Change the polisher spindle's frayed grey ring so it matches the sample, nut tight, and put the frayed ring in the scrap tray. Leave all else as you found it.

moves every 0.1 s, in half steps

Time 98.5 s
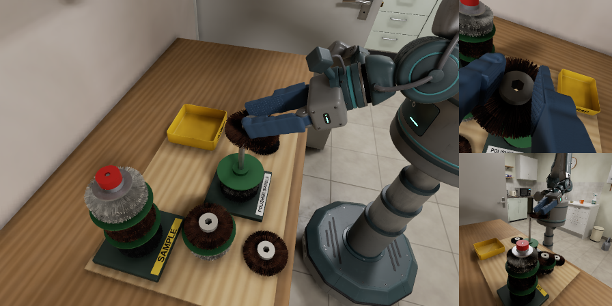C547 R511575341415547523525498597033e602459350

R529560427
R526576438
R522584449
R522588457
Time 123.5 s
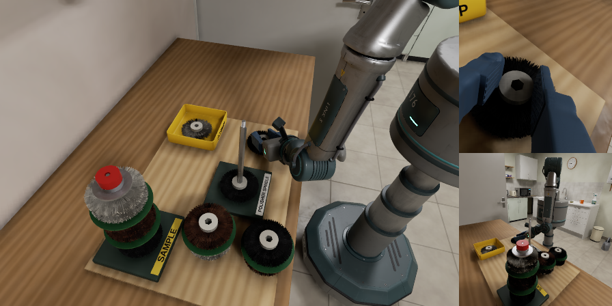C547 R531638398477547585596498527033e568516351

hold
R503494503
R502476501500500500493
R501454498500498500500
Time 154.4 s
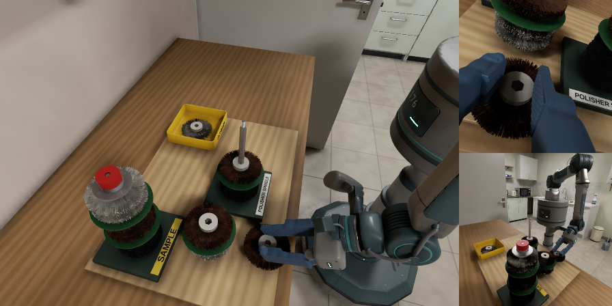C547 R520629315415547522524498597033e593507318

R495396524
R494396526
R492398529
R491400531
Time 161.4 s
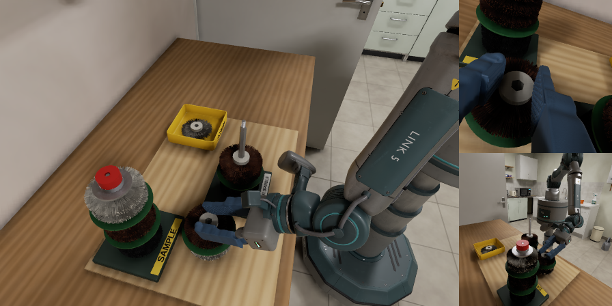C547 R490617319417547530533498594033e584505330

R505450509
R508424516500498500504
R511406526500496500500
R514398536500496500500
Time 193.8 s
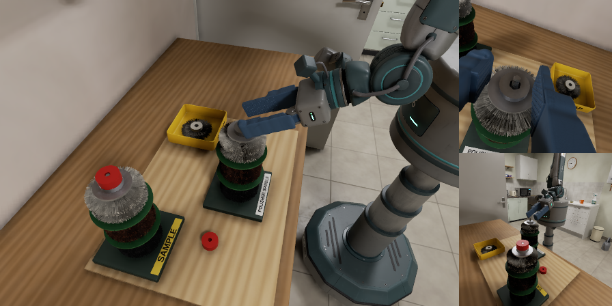C547 R509582355415547523525498597045e596462355

R514486457497516486500
R501506444494522479500
R493520439490524476500
R491526446487526477500
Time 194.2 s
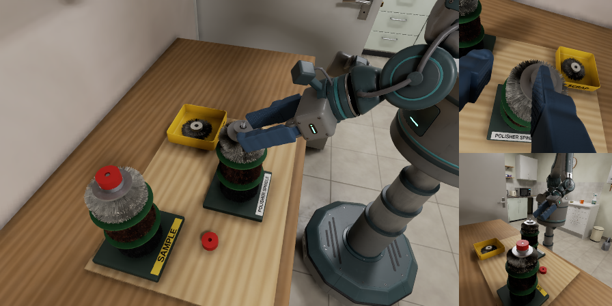C547 R511582343427560533539497592045e599462349

R492530456486526476500
R492532460484526477500
R490532465483524477500
R491536466484524477500
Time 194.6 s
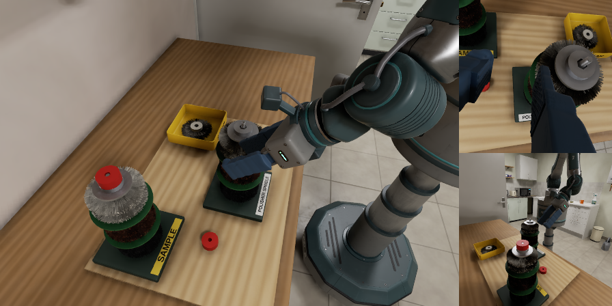C547 R508589333446575539556498583045e595469344

R491536470483526478500
R491538472481526482500
R492540475480526483500
R492540477480526481500
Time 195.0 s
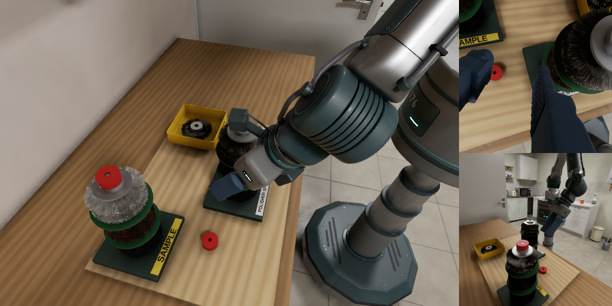C547 R505598326466586537572498570045e588480342

R490542479479524482500
R492544479476524484500
R492546481476526486500
R491546481475526487500
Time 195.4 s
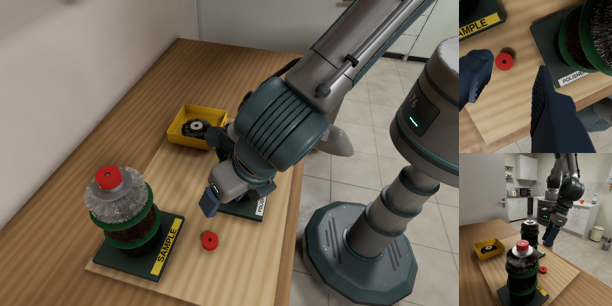C547 R503608321484595527584499555045e581491343

R491550485477526487500
R490554485477524489500
R489558486473524491500
R488562488473524492500
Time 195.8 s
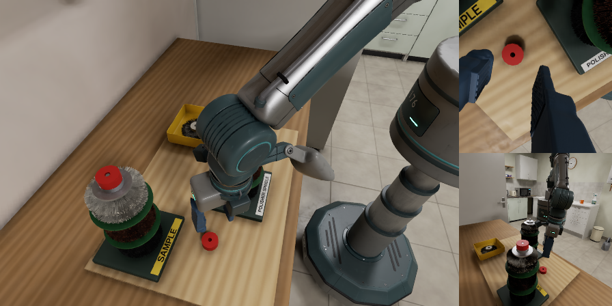C547 R500621317496599512592499538045e574503346

R490564494479520494500
R491562497484514497500
R494556498492508500500
R498548501
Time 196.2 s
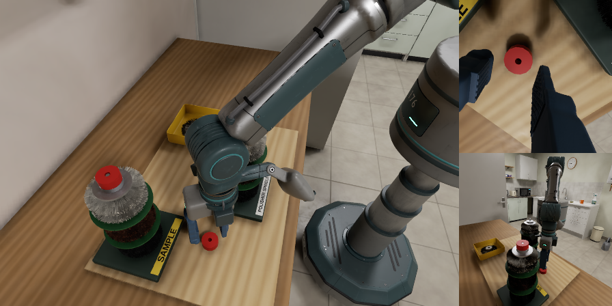C547 R497635316501600501596499527045e570516348

R501526502
R501506502
hold
hold
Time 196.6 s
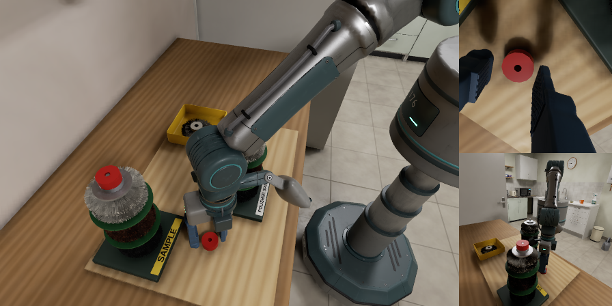C547 R497639316501600500596499527045e569520348

R501508502
R501520502
R501526502
R500522500
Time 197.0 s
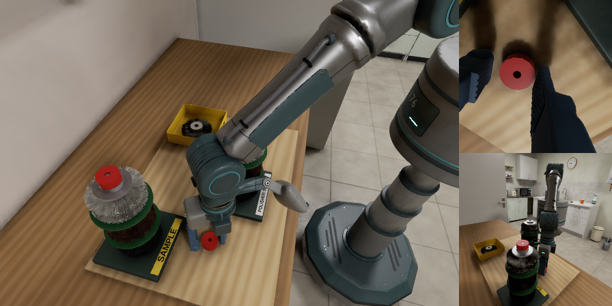C547 R497643316501600500596499527045e569524348

R502512501
hold
hold
hold
R501496502500500500460
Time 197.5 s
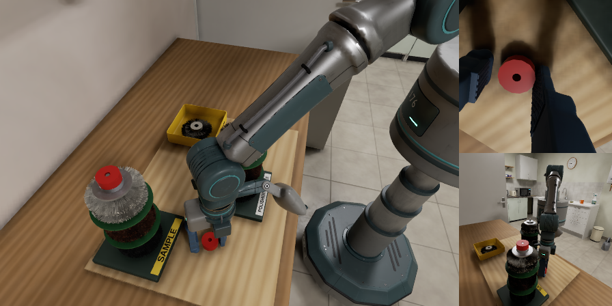C547 R497645316501600500596499527045e569526348

R501496502500500500460
R503496503500500500460
R504496501500500500465
R504492501
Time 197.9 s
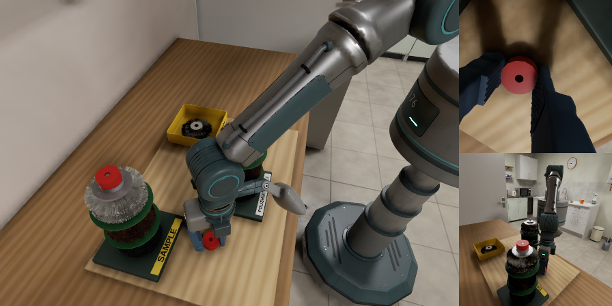C547 R497645316501600501596499527034e569526348

R504474501
R505452504500498500500
R506436508500490500500
R509430511500480500500
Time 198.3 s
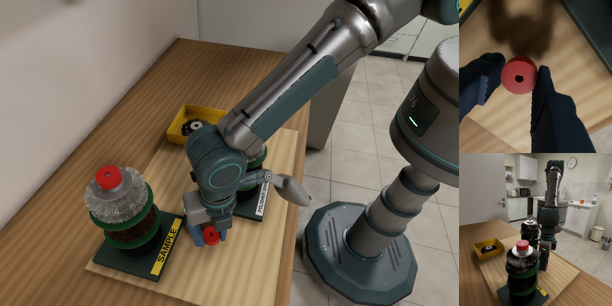C547 R497636316500600500595499530034e569518348

R512424514500470500500
R513422518500464500500
R512426518500460500500
R510430519501460498500
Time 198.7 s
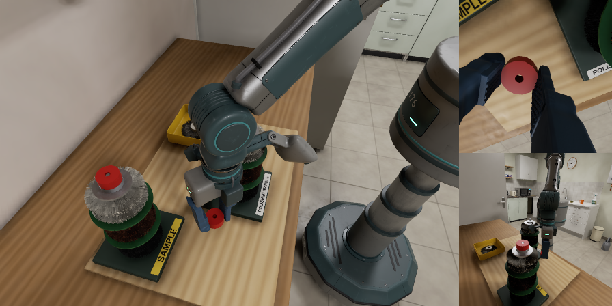C547 R499621319500600500584500554034e572502351

R510434521501462498500
R510438523500462500500
R511440523500462500500
R511440523500462500500
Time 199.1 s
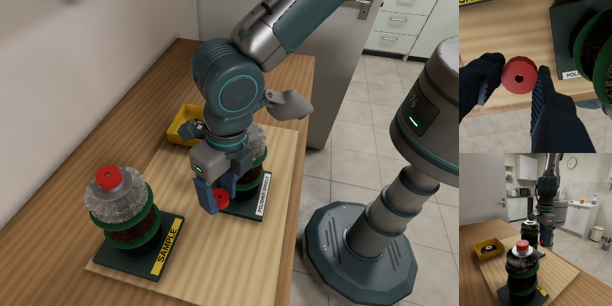C547 R501608324500600500565500576034e575491354

R509442524500460500500
R510442527502460499500
R511444530502462499500
R512444532501462502500
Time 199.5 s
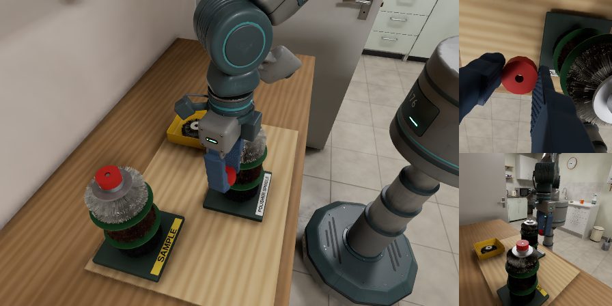C547 R503596329501600501539499592034e579481358

R514444538501462502500
R515444544500462500500
R515448552500460500500
R515454562500462500500
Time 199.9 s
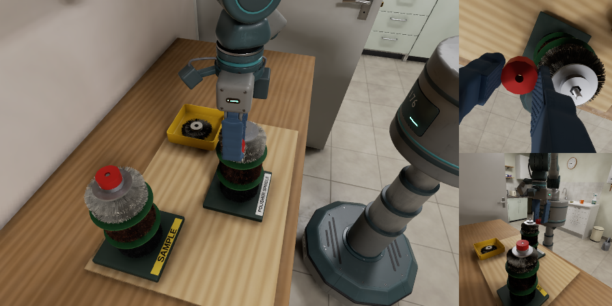C547 R505586336500600500514500599034e584471364

R517468567502470500500
R518482568502480500500
R515502556500490500500
R512514545
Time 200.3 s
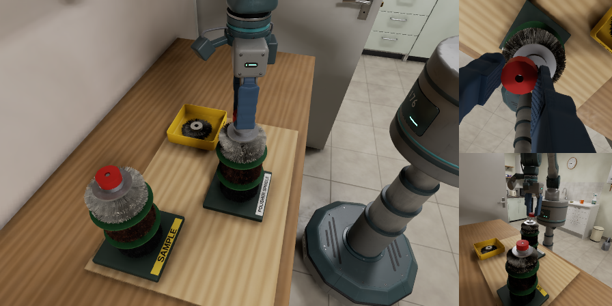C547 R508581352500600500494500600034e587465371

R506512526
R503502510
hold
hold
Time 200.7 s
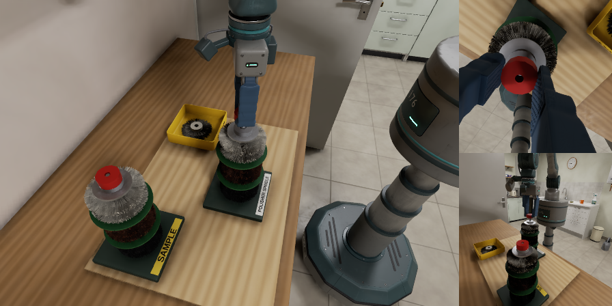C547 R509583355500600500494500600034e586465372

hold
R502500502
R502504500
R502506500
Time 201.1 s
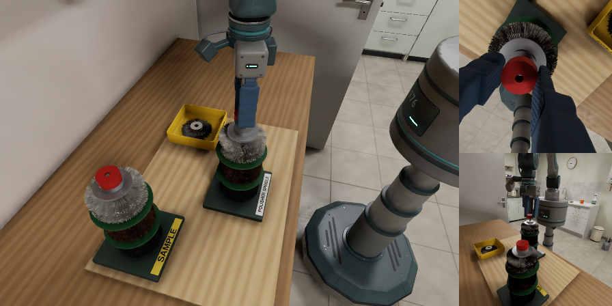C547 R509584355500600500494500600034e586465372

R502506500
R504504502
hold
hold
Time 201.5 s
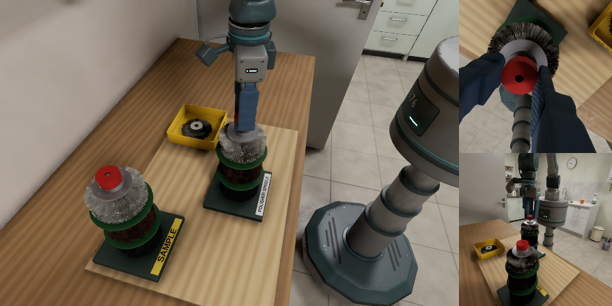C547 R509585354500600500494500600034e586466372

hold
R502502502500502500500
R504508502500510500500
R508506500500544500500
R514500500500582500500
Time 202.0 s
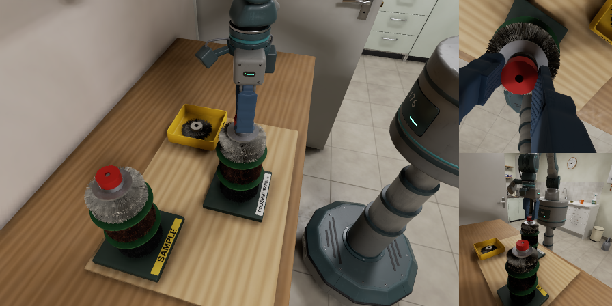C547 R509586354500600501508499600034e585466372

R516498499500602498500
R515498496499608498500
R514498493499612498500
R513498490499612498500
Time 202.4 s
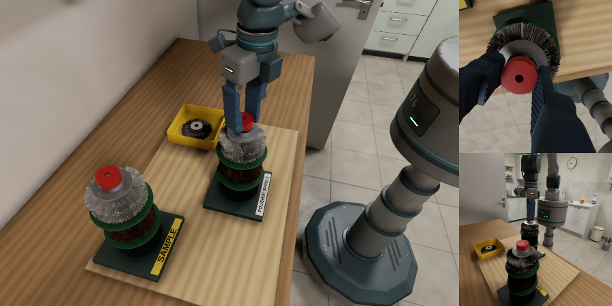C547 R512586353500600501570499571034e587465371

R509498489498612499500
R506498488498612499500
R504498486498612499500
R499498488498612500500
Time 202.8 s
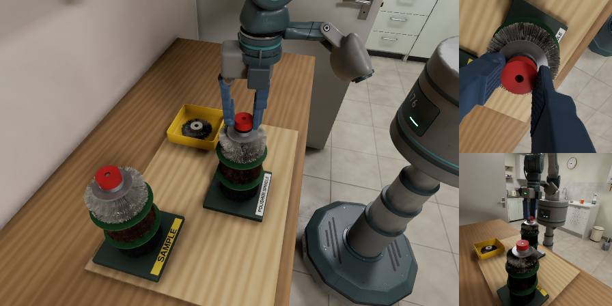C547 R513586349501600501599500484034e587465369

R496498488498612498500
R494500490497612499500
R491500494497612499500
R489500494497612500500
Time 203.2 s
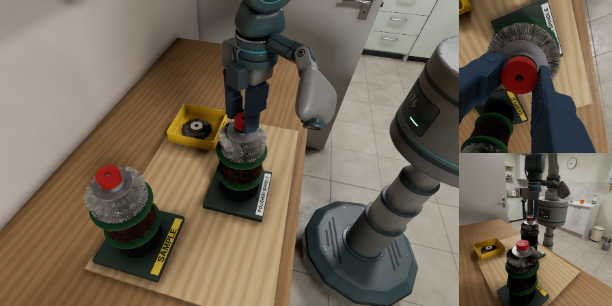C547 R512587347501600500562500422034e586467368

R487500499497614501500
R487500502497614501500
R487500504498612502500
R489500509498612502500
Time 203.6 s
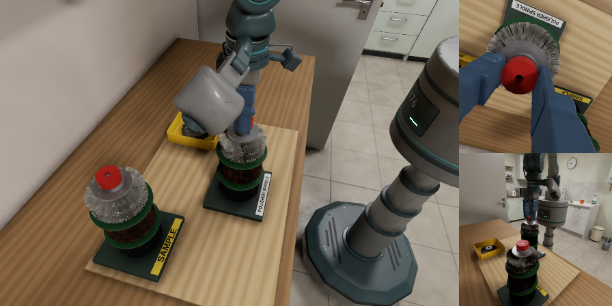C547 R508587346500600500471500404034e584469368

R489500512498612501500
R492500514498612501500
R495500515500612503500
R497500518499612502500
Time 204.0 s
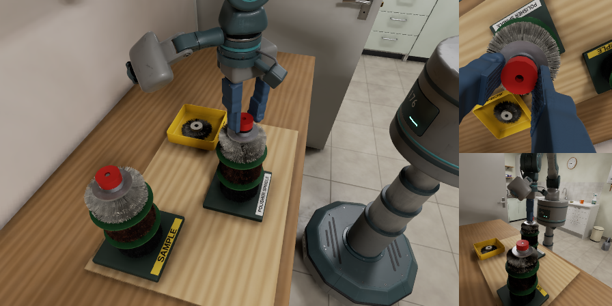C547 R505587348500600500409500458034e583470369

R501500518499612502500
R504500519500612500500
R508500518500612500500
R510500516500612500500
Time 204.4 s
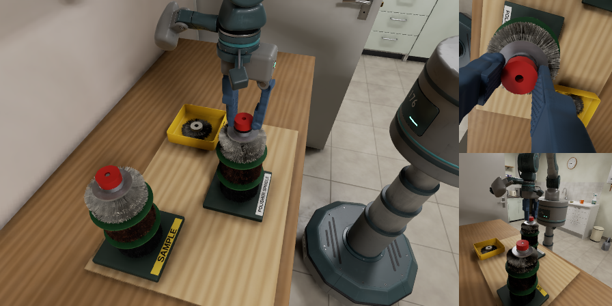C547 R505587352499600500409500540034e583469371

R513500514500610500500
R514500512500602500500
R509500508500564500500
R505500503500524500500
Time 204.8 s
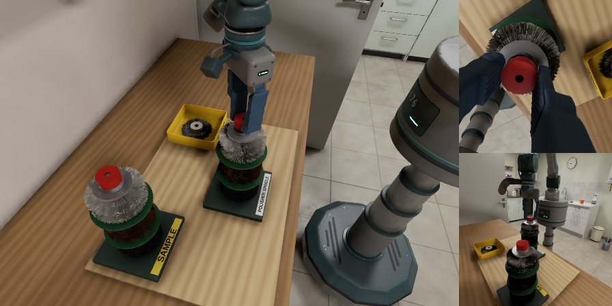C547 R507587354499600500455499589034e584468371

hold
hold
R501500503500498500512
hold
hold
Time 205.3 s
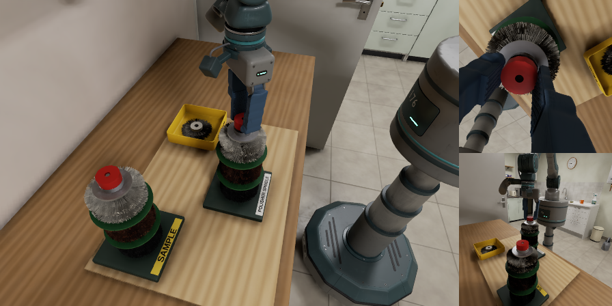C547 R507587354499600500457499590037e584468372

hold
R504496502500496500500
R499494502500474500500
R495494502500448500500
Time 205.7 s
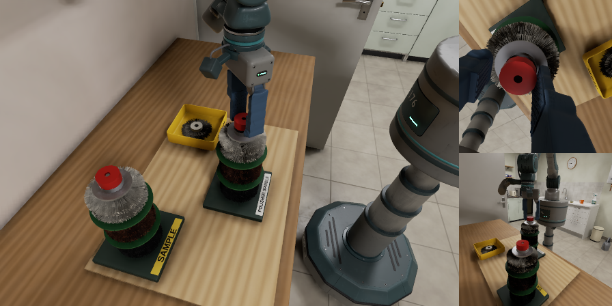C547 R507587354500600501454499589046e584468372

R490496497500422500500
R490496490500402500500
R493496484500392503500
R497496483499388503500
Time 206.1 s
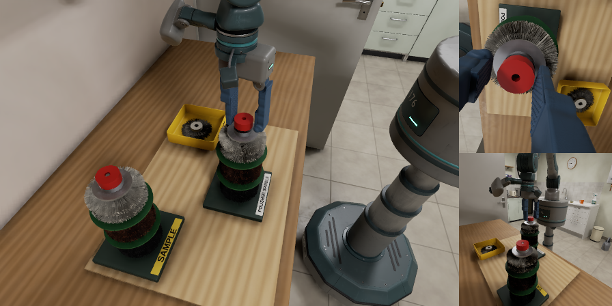C547 R504587352500600501406500535046e583470370

R500496483498388501500
R504496483500388500500
R509498483500388502500
R513498483498390501500
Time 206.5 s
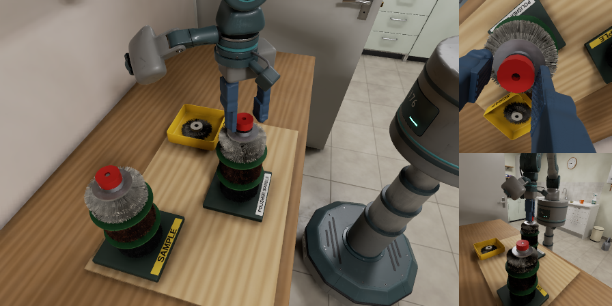C547 R504587348499600500412500452046e583470368

R518496487498390499500
R518496491500388500500
R521496494498388501500
R523498498498388501500
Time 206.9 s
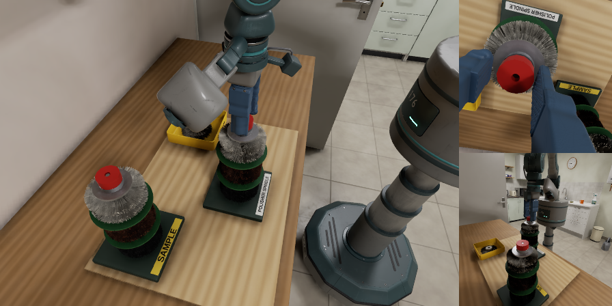C547 R508587345500600499477499403046e585468367

R523498503500388500500
R522498507500390498500
R520496512500390498500
R520496515500388500500
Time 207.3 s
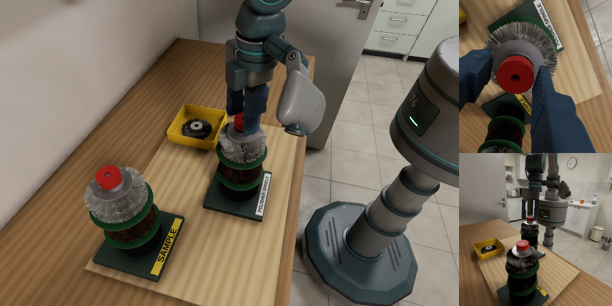C547 R512587346500600499557499418046e586466368

R516496519500388500500
R513498520500388500500
R506498522500388500500
R503496522502390499500
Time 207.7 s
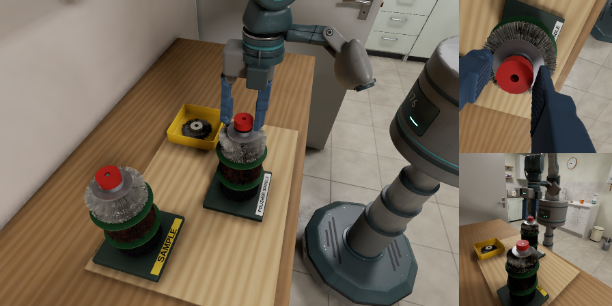C547 R514587350501600499599499489046e588464370

R500496522502390500500
R496498520502388500500
R492498518500390500500
R488498516500396500500
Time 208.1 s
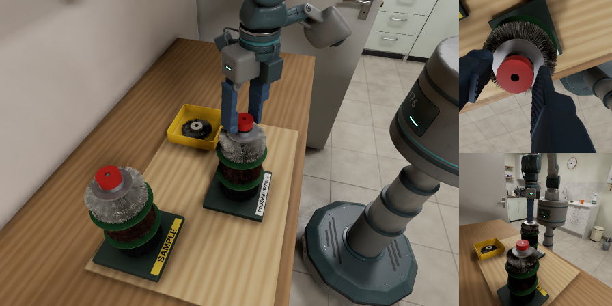C547 R513587354501600500574499567046e587464371

R489496509501412501500
R491496502501434502500
R497498499501466502500
R501498502500490500500
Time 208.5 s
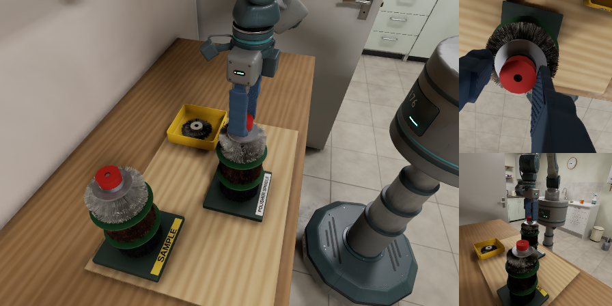C547 R511587354501600501533499594046e586466372

hold
hold
R503498501501500502460
R503498501501500502460
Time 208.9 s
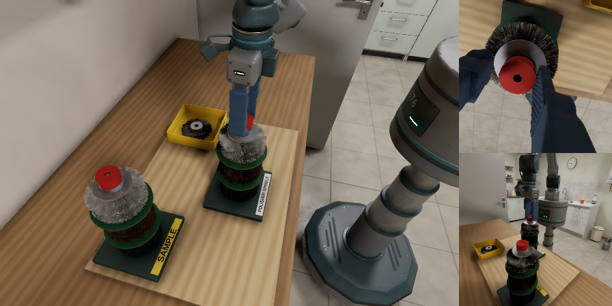C547 R511587354500600501533499594046e586466372

R503496503500500500460
R503496503500500500465
R504496505500508500500
R509496501498548501500
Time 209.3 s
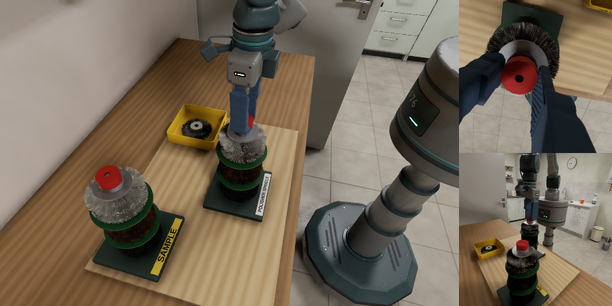C547 R511587354500600501533499594034e586466371

R514496497498590501500
R514496493497608499500
R512496490497612500500
R510496488497614500500
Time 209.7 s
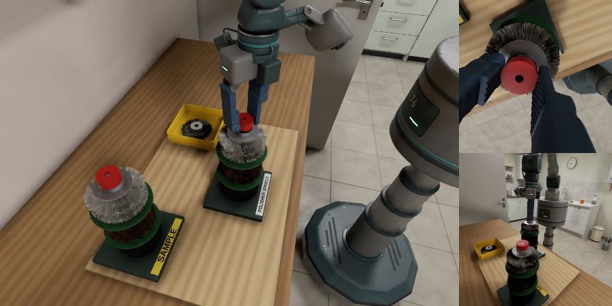C547 R513587352501600501589499546034e587465370

R506496488497614501500
R504496486498614501500
R501496486498614500500
R496496489498614500500
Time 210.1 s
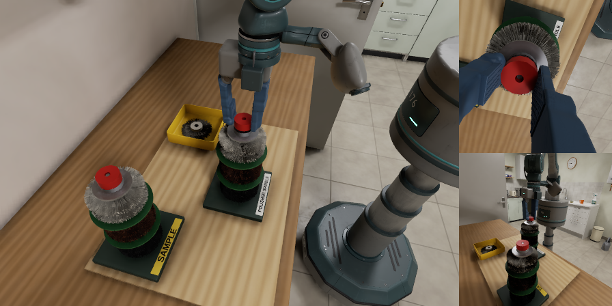C547 R513587348501600500593499463034e587465369

R494496490498612501500
R490496492498612501500
R489496495499614501500
R487496499499614502500
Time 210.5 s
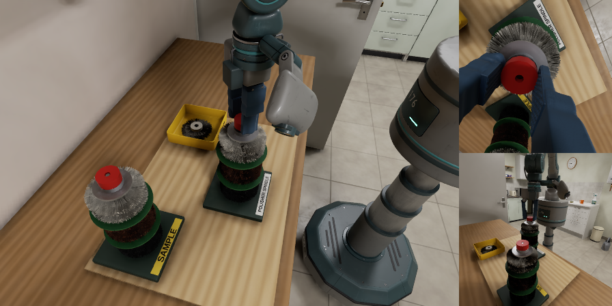C547 R510587346501600499534499406034e585467368

R487496502499614502500
R487496504500614502500
R487496509500614502500
R489496512500614500500
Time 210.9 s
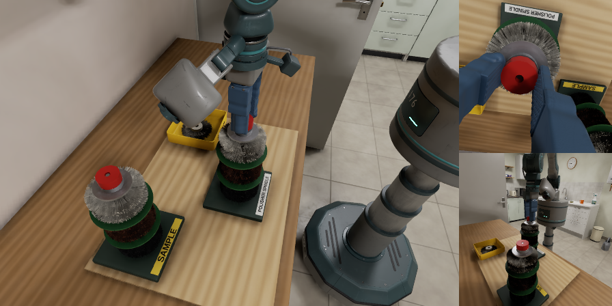C547 R507587346500600499462499408034e584469368

R492496514500612500500
R493496517500612500500
R497496518500612500500
R500496520500612500500
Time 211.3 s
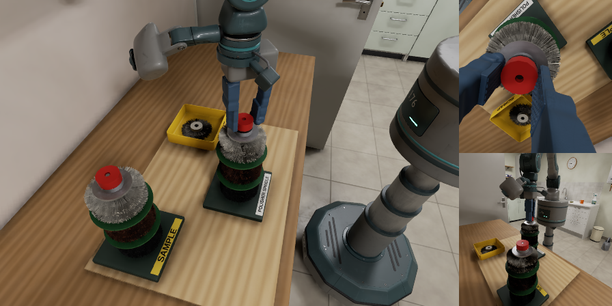C547 R505587349499600500402499478034e583470369

R504496519500612500500
R506496518500612500500
R510496518500612500500
R514496516500610500500
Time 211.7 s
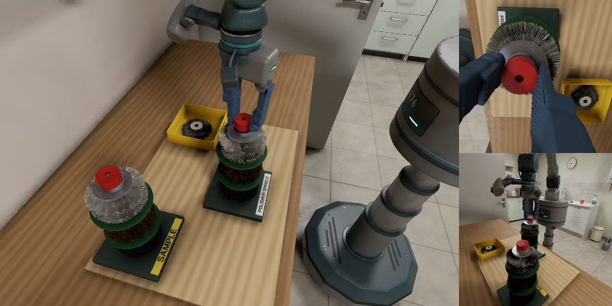C547 R506587353499600501419499559034e583468371

R515496514500602500500
R510496509500564500500
R506496506500522500500
hold
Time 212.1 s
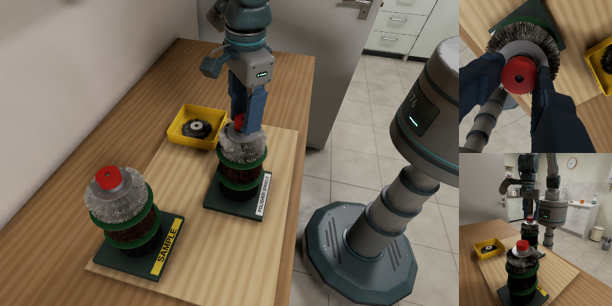C547 R507587354499600501457499590034e584467371

hold
R503496504500500500512
hold
hold
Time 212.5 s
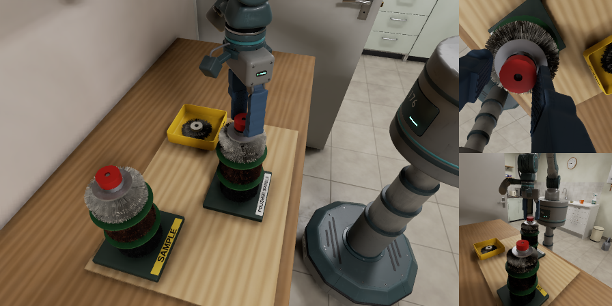C547 R507587354500600501458499591046e584467372

hold
R500498500500484500500
R495498502500460500500
R489498499500434500500
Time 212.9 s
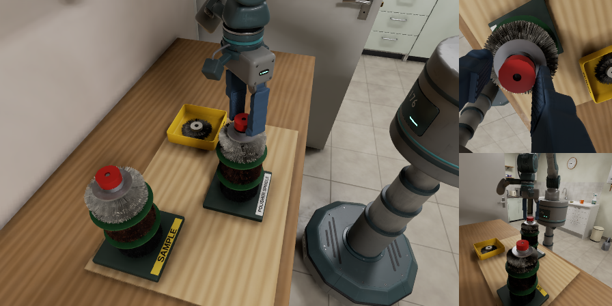C547 R506587354500600501440499580046e584468371

R490498494499410502500
R491498486499396502500
R495496484500390500500
R500496482500388500500
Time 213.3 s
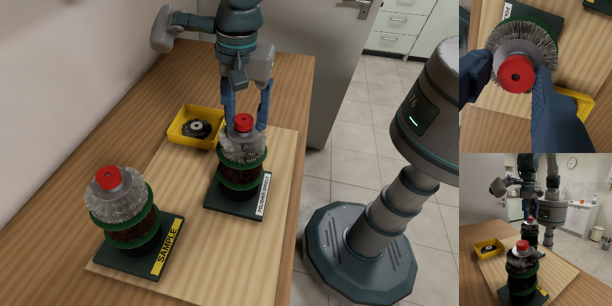C547 R504587351500600501401500514046e582470370

R503496481499388502500
R507498482498390502500
R511496484500390502500
R514496486500388500500
